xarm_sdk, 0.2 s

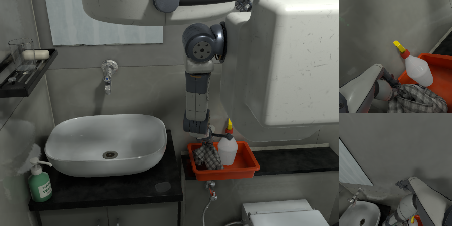R 442 -40 1343, -2 75 -66, 100 -3 -6, 96, tips 15 -12 123, 21 106 124, 4 106 125, -13 107 122, -28 104 102. L 464 43 738, 32 -10 -94, -89 30 -33, 0, tips 15 -38 125, 22 -50 126, 5 -50 126, -12 -47 122, -28 -49 109. Camera -772 342 1544, 88 -8 -46, -10 -100 0
right.set_servo_cartesian([442.3, -39.6, 1342.6, -174.6, -48.4, 84.5])
right.set_gripper_position(850)
right.move_thumb(14.9, -12.0, 123.1)
right.move_index(21.1, 105.6, 124.2)
right.move_middle(3.9, 106.3, 125.3)
right.move_ring(-12.5, 106.7, 121.6)
right.move_little(-28.1, 104.3, 102.2)
left.set_servo_cartesian([464.5, 42.9, 738.4, -160.6, 0.6, -108.6])
left.set_gripper_position(0)
left.move_thumb(14.6, -38.3, 124.6)
left.move_index(21.8, -50.4, 125.7)
left.move_middle(5.2, -49.7, 125.8)
left.move_ring(-12.3, -47.1, 121.9)
left.move_little(-28.0, -49.3, 109.4)

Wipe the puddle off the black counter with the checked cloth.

right.set_servo_cartesian([442.3, -39.6, 1362.6, -174.5, -48.3, 84.5])
left.set_servo_cartesian([464.5, 42.9, 758.4, -160.7, 0.7, -108.6])
left.move_thumb(19.0, -72.1, 108.2)
left.move_index(19.3, -31.3, 116.6)
left.move_middle(5.0, -40.1, 120.7)
left.move_ring(-12.3, -47.5, 121.9)
left.move_little(-27.9, -49.2, 109.4)
